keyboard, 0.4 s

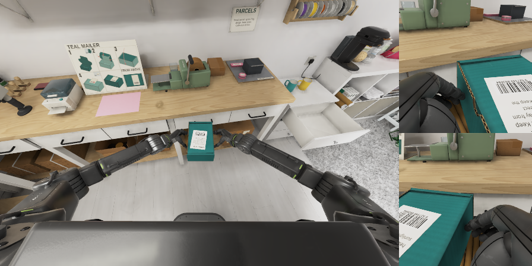R 84 611 392, -67 75 3, 4 0 100, 76, tips 12 -3 104, 17 85 105, 3 86 105, -10 86 102, -23 84 88. L -69 612 391, 67 75 4, 6 0 -100, 77, tips 7 5 104, 15 -84 106, 3 -85 105, -11 -86 102, -23 -85 87. Base. Head 0 54. Camera 1471, 0 81 58, 100 0 0

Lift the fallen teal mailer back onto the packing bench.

R> d1 r36 x2 L> r36
